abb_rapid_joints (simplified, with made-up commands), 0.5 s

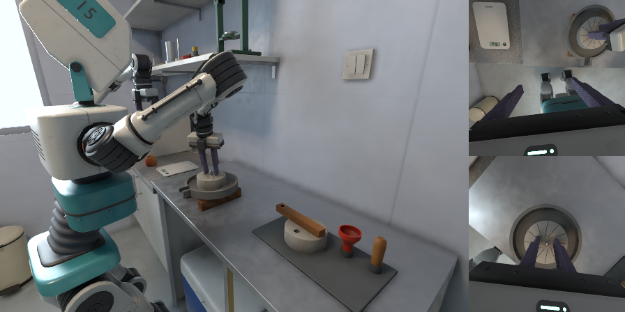R joints -50 145 55 119 -75 60 -131, 430 -131 115, 19 8 -98, 41 -91 0, 36. L joints 127 30 -83 114 130 -99 88, 295 87 280, 0 0 -100, 0 -100 0, 128. Torso joints 329. Base. Camera -119 -805 453, 68 67 -30, 70 -72 -2
T_ROB_R: MoveAbsJ [-50.1,144.6,54.7,118.6,-75.0,59.6,-131.5], v10, fine, tool0;
T_ROB_R: g_MoveTo 35.6;
T_ROB_L: MoveAbsJ [126.7,30.5,-83.5,113.8,129.6,-98.7,88.3], v10, fine, tool0;
T_ROB_L: g_MoveTo 128.0;
Set_torso [328.8];
Set_base [0.0,0.0,0.0];

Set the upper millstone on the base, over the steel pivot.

T_ROB_R: MoveAbsJ [-45.3,142.8,55.7,117.7,-70.1,64.1,-130.5], v80, fine, tool0;
T_ROB_L: MoveAbsJ [126.7,30.4,-83.5,113.8,129.6,-98.7,88.4], v10, fine, tool0;
